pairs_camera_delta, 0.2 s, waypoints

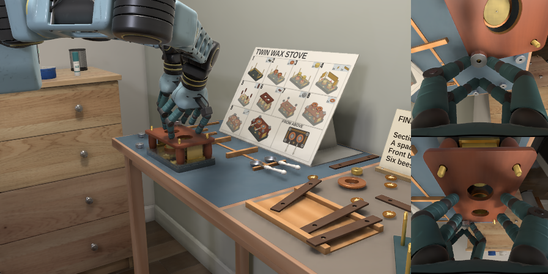R -58 -25 1085, -22 74 63, -85 17 -49, 60, tips 19 -38 130, 19 38 131, -19 37 131, -19 -38 131. L -85 -56 1207, -2 89 45, -96 10 -24, 18, tips 19 16 130, 19 -18 131, -19 -6 126, -19 6 126. Base. Camera 1179, -3 -96 -27

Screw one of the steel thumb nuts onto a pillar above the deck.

R: position x=-1 y=+10 z=+3 rotation rx=+0.1 ry=-0.2 rz=+0.1 grip=+1 thumb thumb_x=+0 thumb_y=-1 thumb_z=+0 index index_x=+0 index_y=+0 index_z=+1 middle middle_x=+0 middle_y=+0 middle_z=+0 ring ring_x=+0 ring_y=+0 ring_z=+0 | L: position x=+11 y=+0 z=+0 rotation rx=+1.0 ry=+30.3 rz=+8.6 grip=-15 thumb thumb_x=+0 thumb_y=-12 thumb_z=-5 index index_x=+0 index_y=+22 index_z=-10 middle middle_x=+0 middle_y=+8 middle_z=-4 ring ring_x=+0 ring_y=-9 ring_z=-5 | base forward=+0 left=+0 turn_left=+0.0
